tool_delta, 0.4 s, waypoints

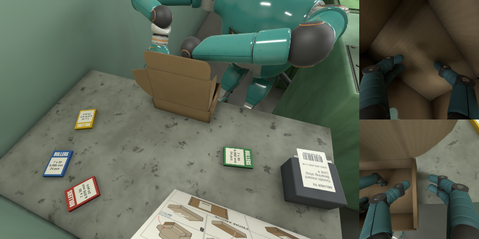R -118 493 534, -18 87 -46, -93 0 36, 37, tips 0 -28 145, 12 26 147, -12 26 146. L 22 559 500, 0 100 0, -92 1 -39, 62, tips 0 40 146, 12 -39 147, -12 -39 146. Base. Camera 1378, -4 81 58, 100 5 0

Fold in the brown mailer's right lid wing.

R523562490524466538503t500499500i500502500m500502500 L501500514499500500505t500502501i500499501m500498501 B500500500
